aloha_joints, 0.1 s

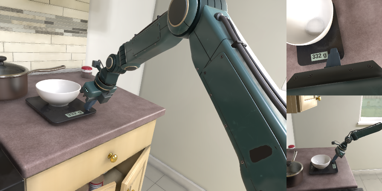R joints 24 48 76 -15 25 165, 638 -214 949, 53 1 -85, 2 -100 0, 0. Camera 120 191 1255, 54 -77 -34, -77 -62 18
[0.421, 0.835, 1.334, -0.256, 0.444, 2.873, 0.00]

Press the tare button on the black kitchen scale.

[0.421, 0.846, 1.339, -0.254, 0.429, 2.869, 0.00]
